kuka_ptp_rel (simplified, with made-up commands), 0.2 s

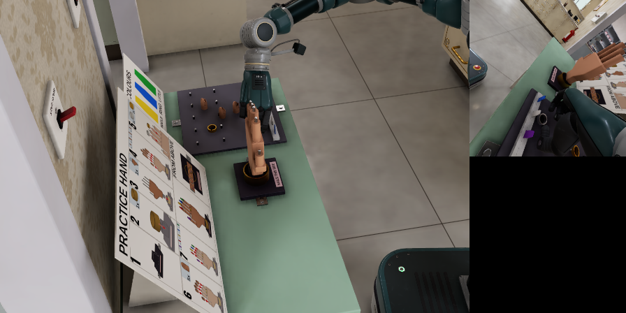R joints 79 52 -87 89 114 -60 -71, 551 -141 13, 14 1 -99, -9 100 0, 17, tips 17 24 106, 17 69 107, 6 43 74, -10 40 66, -22 40 59. Torso joints 597. Base. Camera 527 902 905, 6 -72 -69, -100 -3 -6

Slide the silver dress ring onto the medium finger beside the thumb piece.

PTP_REL {A1 -0.41, A2 -0.09, A3 -0.04, A4 -0.20, A5 -0.10, A6 0.28, A7 -0.29}
GRIP(17.0)
